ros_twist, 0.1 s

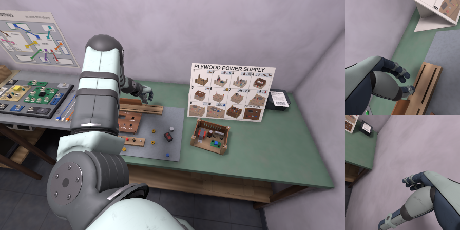R 332 -452 550, 0 0 -100, 100 0 0, 81, tips 13 -10 103, 18 89 104, 3 90 105, -11 90 102. L 456 563 118, 0 -1 -100, -98 -22 0, 15, tips 13 -26 105, 20 -54 106, 6 -54 105, -8 -34 55. Base. Head 43 52. Camera 108 53 765, 45 42 -79, 69 -73 0

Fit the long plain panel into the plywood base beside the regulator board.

right_twist: {linear: {x: 0.000, y: 0.000, z: 0.000}, angular: {x: 0.00, y: 0.00, z: 0.00}}
right_gripper: {position: 0.081}
right_thumb: {thumb_x: 0.000, thumb_y: 0.000, thumb_z: 0.000}
right_index: {index_x: 0.000, index_y: 0.000, index_z: 0.000}
right_middle: {middle_x: 0.000, middle_y: 0.000, middle_z: 0.000}
right_ring: {ring_x: 0.000, ring_y: 0.000, ring_z: 0.000}
left_twist: {linear: {x: -0.077, y: 0.259, z: 0.002}, angular: {x: 0.00, y: 0.03, z: 0.80}}
left_gripper: {position: 0.016}
left_thumb: {thumb_x: 0.000, thumb_y: 0.000, thumb_z: 0.000}
left_index: {index_x: 0.000, index_y: 0.000, index_z: 0.000}
left_middle: {middle_x: 0.000, middle_y: 0.000, middle_z: 0.000}
left_ring: {ring_x: 0.000, ring_y: 0.000, ring_z: 0.000}
cmd_vel: {linear: {x: 0.000, y: 0.000}, angular: {z: 0.00}}
head: {pan: 0.00, tilt: 0.00}
